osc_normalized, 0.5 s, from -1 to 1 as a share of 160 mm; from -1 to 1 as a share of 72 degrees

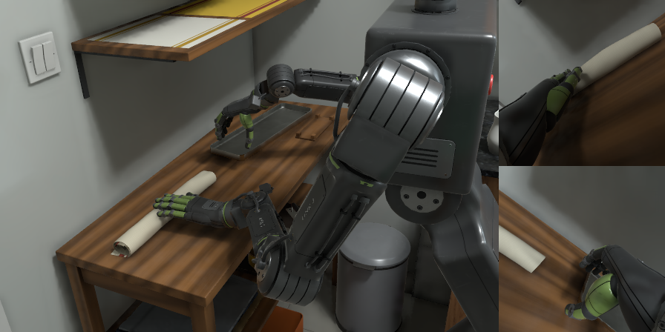R 517 -287 101, 17 -2 -99, 98 -7 17, 68, tips 15 5 125, 21 88 126, 4 88 125, -12 89 122, -27 91 108. L 519 -32 -25, 51 -7 -85, -86 3 -52, 30, tips 54 -104 75, 27 -145 95, 4 -153 102, -18 -146 96, -40 -123 85. Base. Camera -39 849 680, 37 -81 -46, -92 -39 -5

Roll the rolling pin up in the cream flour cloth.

[0.000, 0.000, 0.000, 0.000, 0.000, 0.000, -0.42, 0.000, 0.000, 0.000, 0.000, 0.000, 0.000, 0.000, 0.000, 0.000, 0.000, 0.000, 0.000, 0.000, 0.000, 0.000, 0.347, -0.021, 0.006, 0.000, 0.000, 0.000, 0.40, 0.008, 0.004, 0.000, 0.002, 0.001, -0.007, 0.000, 0.000, 0.000, -0.002, 0.003, 0.007, 0.000, 0.000, 0.000, 0.000, 0.000, 0.000]
